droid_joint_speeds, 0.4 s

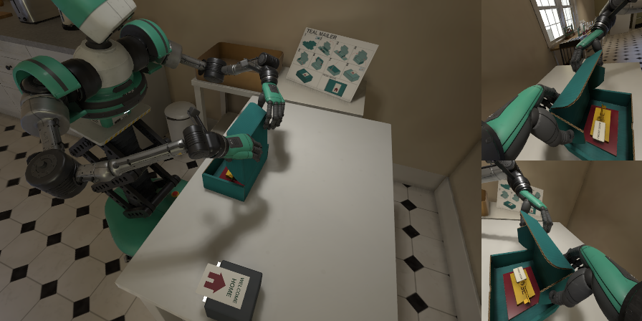R joints 83 40 -65 85 100 -54 -6, 605 -43 943, -11 39 -91, 69 69 21, 58, tips 15 10 124, 21 83 125, 4 83 125, -12 84 121, -27 86 109. L joints 60 40 -28 88 86 -74 -10, 597 149 943, -9 -39 -91, -74 64 -21, 58, tips 15 -10 124, 21 -83 125, 4 -84 125, -12 -84 122, -27 -86 110. Torso joints 188. Base. Camera 860 -571 1476, -32 65 -69, 90 44 1

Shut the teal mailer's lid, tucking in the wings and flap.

[-0.18, 0.32, -0.01, 0.59, -0.35, 0.42, 0.12, 0.40, 0.000, 0.000, 0.000, 0.000, 0.000, 0.000, 0.000, 0.000, 0.000, 0.000, 0.000, 0.000, 0.000, 0.000, 0.000, -0.46, 0.24, 0.19, 0.56, -0.08, 0.40, -0.08, 0.39, 0.000, 0.000, 0.000, 0.000, 0.000, 0.000, 0.000, 0.000, 0.000, 0.000, 0.000, 0.000, 0.000, 0.000, 0.000, 0.000, 0.000, 0.000, 0.000]
